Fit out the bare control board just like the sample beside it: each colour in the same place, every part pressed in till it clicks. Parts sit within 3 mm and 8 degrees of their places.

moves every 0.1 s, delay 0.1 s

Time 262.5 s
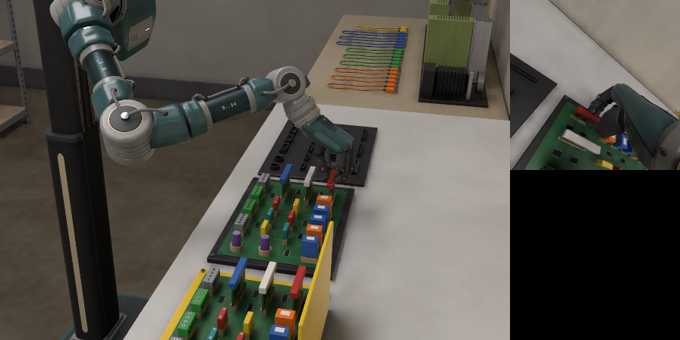C526 R538654560500600500597500474010t515533625i524557626m507557626r490540566l478539559e437619536

Rt503524490i497489495m499489494
Rt502522491r500500497
Ri498489496m499489495r500500497l501500498
R499499502l501501498
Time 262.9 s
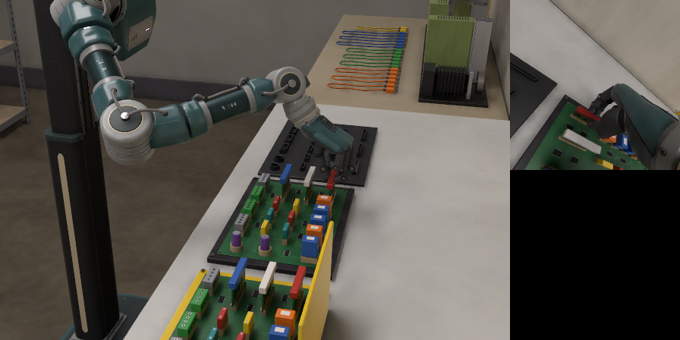C526 R538655560500600500597500474006t515535624i523557625m506557625r490540563l479539556e437619536

Rr500500497l500501498
Rr500500497l500500498
R500501502
R500504502r500501497l500501498
R499508502
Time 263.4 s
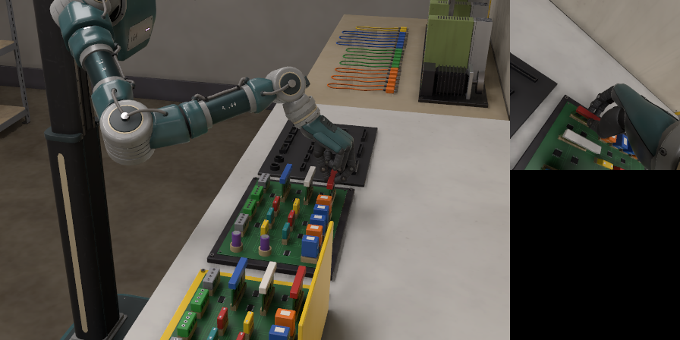C526 R538655560500600500597500474006t515535624i524556625m506557625r490540559l479540553e437619536

R499511502
R499511501r500501499l500501499
R498510501
R498505501
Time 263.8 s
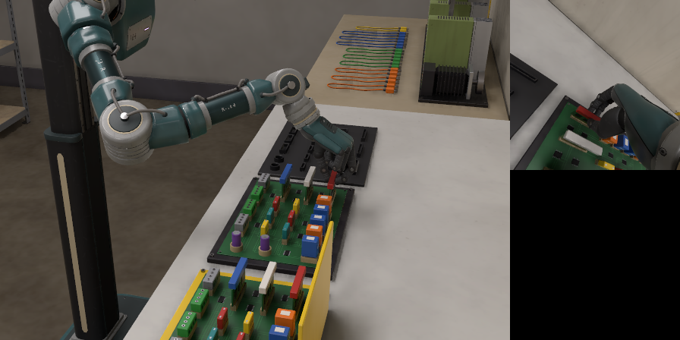C526 R538655560501600500597499474006t515535624i524556625m506556625r490541557l478541552e437620537

R498500501t503522492r499501499
R498498501
R498497501
hold
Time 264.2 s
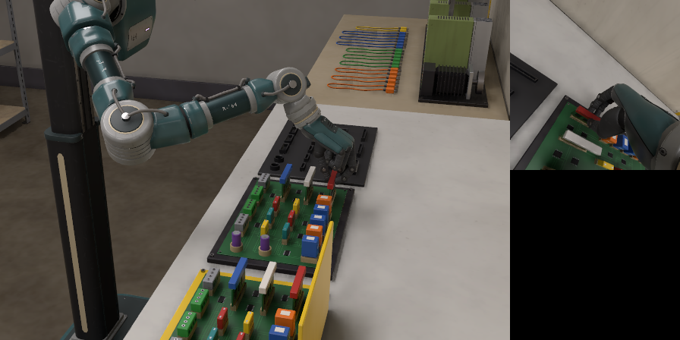C526 R538655560500600500597500474006t515535624i524556625m506556625r490542556l478542551e437620537

hold
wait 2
R499497501
hold
hold
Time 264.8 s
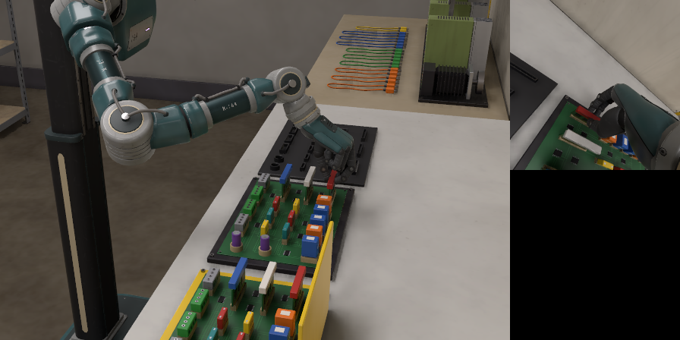C526 R538655560500600500597500474007t515535624i524557625m506557625r490542556l478542551e437619537

Rt501511497i499494498m500494498
R499498501t500501500i499500500m500499500
R499496501t500499500i500501500m500501500
R499493501t500499500i500502500m500502500
R499489502t500499499i500502499m500502499
R499486502t500498500i500503500m500503500
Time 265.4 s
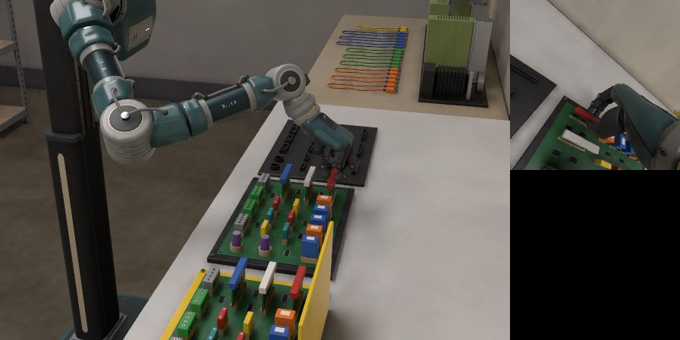C526 R538653560500600500597500474011t515533624i524558625m506559626r490542556l478542551e437619536

R499479502t500492500i500509500m500509500r500500503l501498502
R498471501t500487500i500514500m500513500r500499504l500499503
R495465502t500490500m500511500r500498507l501498506e505485493
R491461504
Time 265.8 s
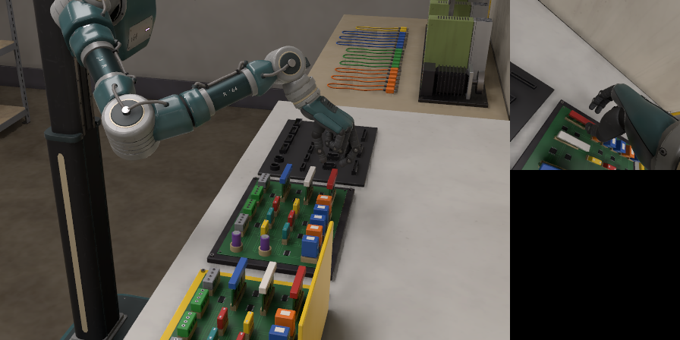C526 R537642560500600500597500474031t515524624i524569625m506569625r490541559l478540554e439616535

R484462506r500500504l500500503
R478465507r500500502l500500502
R472471508r500500502l500500502
R470478509
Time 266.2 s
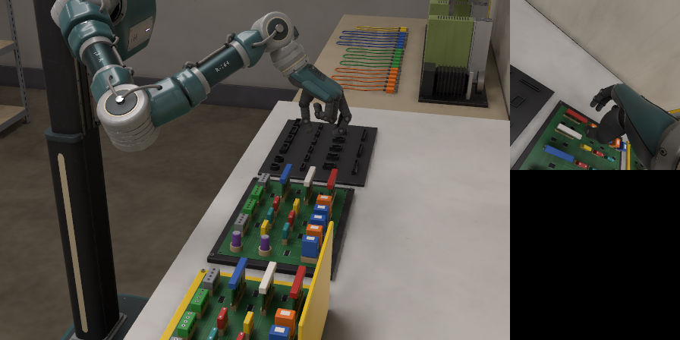C526 R530627562501600500597499474038t515520624i524573625m506573625r490540564l478540558e439610532

R473485508r500500501
R478491507r500500501
R488496505
R496499503
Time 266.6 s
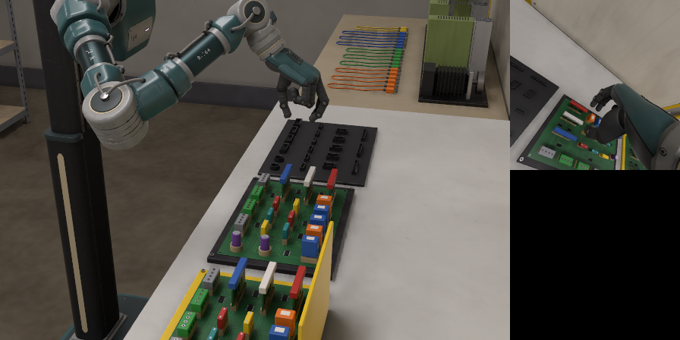C526 R519621565501600500597499474038t515520624i524573625m506573625r490540566l478539559e434608528

hold
hold
hold
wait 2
R499501502
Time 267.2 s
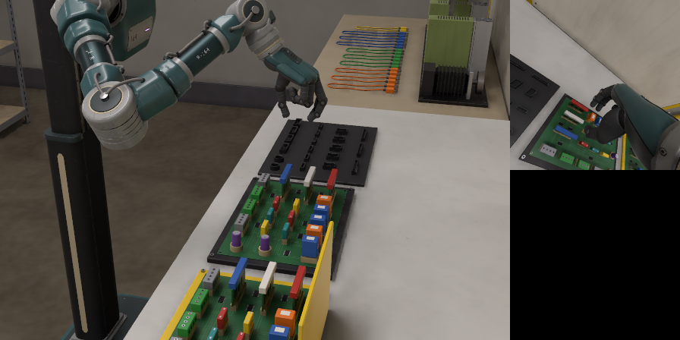C526 R519621565500600500597500474038t515520624i524573625m506573625r490540566l478539559e433608528

hold
hold
R500499501
hold
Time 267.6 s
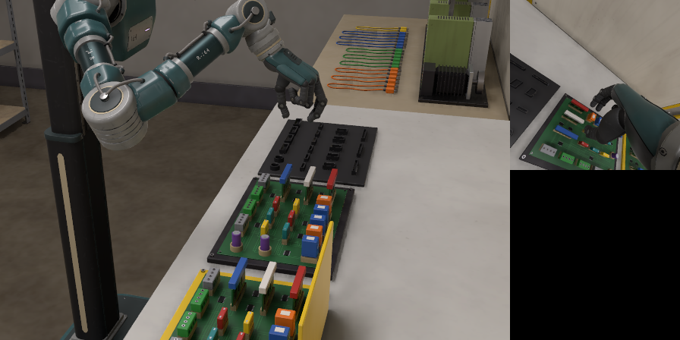C526 R519621565500600500597500474038t515520624i524573625m506573625r490540566l478539559e433608528

hold
hold
hold
hold
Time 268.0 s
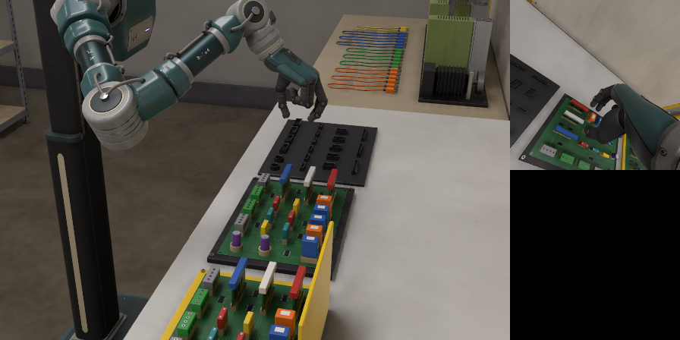C526 R519621565500600500597500474038t515520624i524573625m506573625r490540566l478539559e433608528

hold
hold
hold
hold
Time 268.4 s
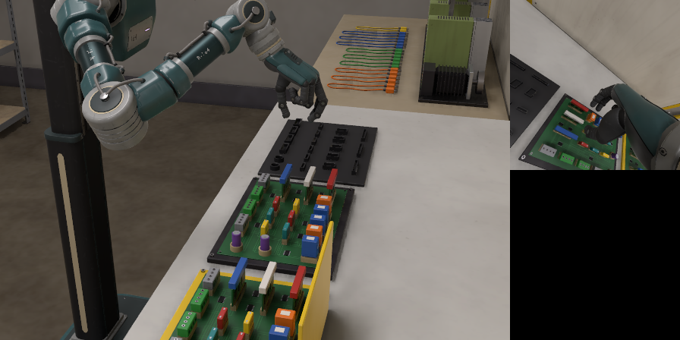C526 R519621565500600500597500474038t515520624i524573625m506573625r490540566l478539559e433608528

done
